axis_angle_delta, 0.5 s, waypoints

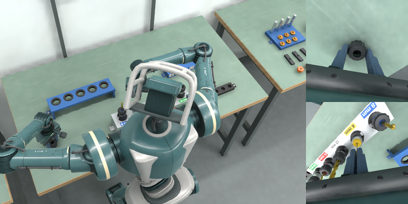R 344 -80 996, 0 0 -100, 50 87 0, 3. L 380 353 819, -1 0 -100, -50 87 0, 40. Base. Camera -484 335 2307, 49 -29 -82, -44 -89 6

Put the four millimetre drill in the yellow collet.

right position: -0.1 0.0 -3.6; rotation: 0.13 0.99 0.04 0.2; gripper: 1.8
left position: 0.0 -0.9 1.8; rotation: 0.00 0.01 1.00 2.5; gripper: 3.1
base: 0.0 0.0 0.0
